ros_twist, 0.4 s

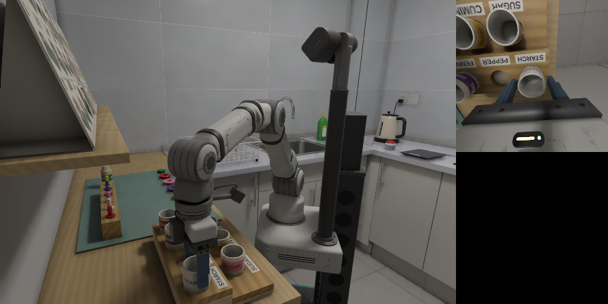R 240 625 84, 0 0 -100, -62 79 0, 64. Base. Camera 84 1053 435, 20 -95 -24, -98 -21 0

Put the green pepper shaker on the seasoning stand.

twist: {linear: {x: 0.044, y: -0.045, z: 0.099}, angular: {x: 0.02, y: -0.02, z: 0.00}}
gripper: {position: 0.060}
cmd_vel: {linear: {x: 0.000, y: 0.000}, angular: {z: 0.000}}
